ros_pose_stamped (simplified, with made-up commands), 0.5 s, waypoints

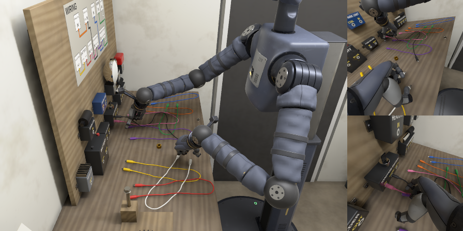R 646 -191 47, 41 14 -90, -3 -98 -17, 47, tips 15 4 123, 15 89 124, 6 43 74, -10 40 66, -21 39 60. L 359 51 48, -23 -25 -94, -74 67 1, 15, tips 17 -25 107, 17 -68 108, 6 -43 74, -10 -40 66, -21 -39 59. Base. Camera 466 983 781, -3 -86 -51, -100 3 1
right_pose: {position: {x: 0.6460, y: -0.1907, z: 0.0474}, orientation: {x: -0.974, y: 0.033, z: -0.208, w: 0.081}}
right_gripper: {position: 0.0467}
right_thumb: {thumb_x: 0.0154, thumb_y: 0.0044, thumb_z: 0.1231}
right_index: {index_x: 0.0149, index_y: 0.0889, index_z: 0.1239}
right_middle: {middle_x: 0.0060, middle_y: 0.0433, middle_z: 0.0738}
right_ring: {ring_x: -0.0098, ring_y: 0.0402, ring_z: 0.0656}
right_little: {little_x: -0.0214, little_y: 0.0393, little_z: 0.0598}
left_pose: {position: {x: 0.3592, y: 0.0508, z: 0.0477}, orientation: {x: 0.400, y: -0.900, z: 0.068, w: 0.159}}
left_gripper: {position: 0.0151}
left_thumb: {thumb_x: 0.0173, thumb_y: -0.0254, thumb_z: 0.1067}
left_index: {index_x: 0.0171, index_y: -0.0679, index_z: 0.1080}
left_middle: {middle_x: 0.0064, middle_y: -0.0431, middle_z: 0.0740}
left_ring: {ring_x: -0.0096, ring_y: -0.0403, ring_z: 0.0656}
left_little: {little_x: -0.0210, little_y: -0.0394, little_z: 0.0594}
base: {forward: 0.0000, left: 0.0000, turn_left: 0.000}

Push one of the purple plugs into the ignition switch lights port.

right_pose: {position: {x: 0.6462, y: -0.1859, z: 0.0264}, orientation: {x: -0.972, y: 0.037, z: -0.209, w: 0.101}}
right_gripper: {position: 0.0464}
right_thumb: {thumb_x: 0.0154, thumb_y: 0.0050, thumb_z: 0.1229}
right_index: {index_x: 0.0147, index_y: 0.0891, index_z: 0.1241}
right_middle: {middle_x: 0.0058, middle_y: 0.0439, middle_z: 0.0737}
right_ring: {ring_x: -0.0098, ring_y: 0.0402, ring_z: 0.0658}
right_little: {little_x: -0.0206, little_y: 0.0395, little_z: 0.0593}
left_pose: {position: {x: 0.3590, y: 0.0507, z: 0.0478}, orientation: {x: 0.400, y: -0.900, z: 0.068, w: 0.159}}
left_thumb: {thumb_x: 0.0179, thumb_y: -0.0252, thumb_z: 0.1068}
left_index: {index_x: 0.0167, index_y: -0.0685, index_z: 0.1081}
left_middle: {middle_x: 0.0064, middle_y: -0.0436, middle_z: 0.0733}
left_little: {little_x: -0.0208, little_y: -0.0394, little_z: 0.0595}
base: {forward: 0.0002, left: 0.0000, turn_left: 0.000}
